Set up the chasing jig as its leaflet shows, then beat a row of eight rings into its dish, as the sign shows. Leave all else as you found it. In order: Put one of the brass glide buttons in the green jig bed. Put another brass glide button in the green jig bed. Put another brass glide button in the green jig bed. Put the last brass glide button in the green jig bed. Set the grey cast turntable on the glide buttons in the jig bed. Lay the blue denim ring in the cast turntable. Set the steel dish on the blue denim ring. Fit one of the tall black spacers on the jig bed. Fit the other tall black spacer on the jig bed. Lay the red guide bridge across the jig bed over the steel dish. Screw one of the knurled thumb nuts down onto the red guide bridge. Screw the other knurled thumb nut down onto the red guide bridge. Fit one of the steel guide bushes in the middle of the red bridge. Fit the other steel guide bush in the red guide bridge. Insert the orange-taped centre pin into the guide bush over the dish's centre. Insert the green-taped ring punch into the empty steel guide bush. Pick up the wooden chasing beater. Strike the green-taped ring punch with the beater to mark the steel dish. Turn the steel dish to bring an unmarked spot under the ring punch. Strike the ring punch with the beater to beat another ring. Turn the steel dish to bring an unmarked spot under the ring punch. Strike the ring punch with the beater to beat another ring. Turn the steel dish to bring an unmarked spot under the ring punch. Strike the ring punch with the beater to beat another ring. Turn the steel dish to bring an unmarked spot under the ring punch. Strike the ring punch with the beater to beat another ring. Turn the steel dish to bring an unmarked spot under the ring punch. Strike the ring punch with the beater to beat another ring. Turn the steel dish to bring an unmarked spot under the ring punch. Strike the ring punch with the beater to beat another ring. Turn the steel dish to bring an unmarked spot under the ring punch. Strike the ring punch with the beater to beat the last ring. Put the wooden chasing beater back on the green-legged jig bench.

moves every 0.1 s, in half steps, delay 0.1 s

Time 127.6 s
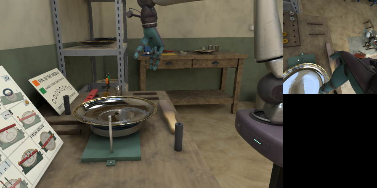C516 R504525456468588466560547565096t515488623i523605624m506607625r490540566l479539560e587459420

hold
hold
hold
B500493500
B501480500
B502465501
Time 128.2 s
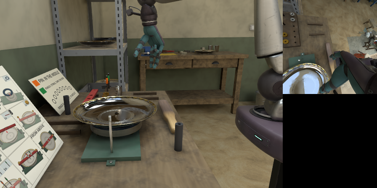C516 R504524456468588466560547565096t515488623i523605624m506607625r490540566l479539560e587457421

B503452501
B504444501
B504441500
B504443500
B503449501
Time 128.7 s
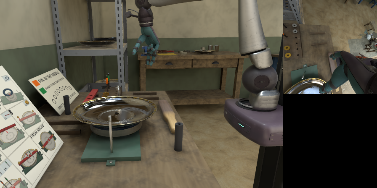C516 R501524482468588466560547565096t515488623i523605624m506607625r490540566l479539560e584457446

B502458501
B502471500
B501486500
hold
hold
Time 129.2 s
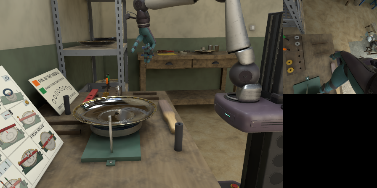C516 R498524502468588465560547565096t515488623i523605624m506607625r490540566l479539560e582457466

hold
hold
hold
hold
hold
